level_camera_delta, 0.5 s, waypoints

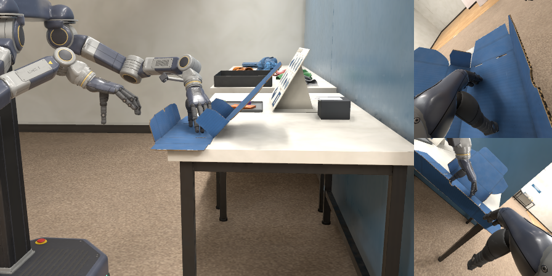R -276 230 1412, 26 97 1, 97 -26 3, 96, tips 15 -9 124, 21 104 125, 4 106 125, -13 104 121, -28 102 103. L -47 295 1550, 2 100 -2, -26 3 96, 96, tips 16 10 122, 21 -106 124, 4 -107 125, -12 -107 122, -28 -103 103. Base. Camera 1090, 0 21 98, 100 1 0

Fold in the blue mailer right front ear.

R539549477500501502488t500507501i500492501m500490500r500493500l500495503 L498512502502501502490t500498501i500500500m502508502r500500500l500498500 B500500500
